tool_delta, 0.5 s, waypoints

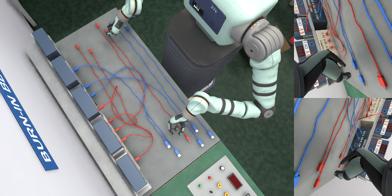R -193 1018 639, -70 64 30, -25 18 -95, 14, tips 13 21 104, 13 58 105, 6 36 62. L 145 1017 103, 5 69 -72, 98 -17 -9, 11, tips 13 -22 104, 13 -56 105, 6 -36 62. Base. Camera 1094, 1 97 26, 100 -1 0

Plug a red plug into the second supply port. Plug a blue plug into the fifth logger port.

R534427527534502547499t500500500i500500500m500500500 L523557533464499451501t500501500i500500500m500500500
